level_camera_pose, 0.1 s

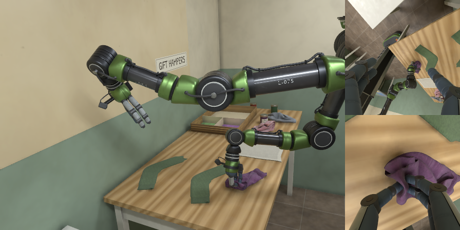R 235 691 1109, 19 94 29, 52 -34 79, 2, tips 0 -6 144, 12 13 147, -12 13 147. L -135 283 889, 47 88 -2, -36 21 91, 100, tips 0 59 145, 12 -58 147, -12 -58 147. Base. Camera 1500, -2 29 96, 100 8 0
R559673527519594529552466579002t500500500i500500500m500500500 L466571472547588498464521591100t500500500i500500500m500500500 B500500500

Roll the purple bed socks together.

R559669527509599513556484581000t500519489i500482492m500480491
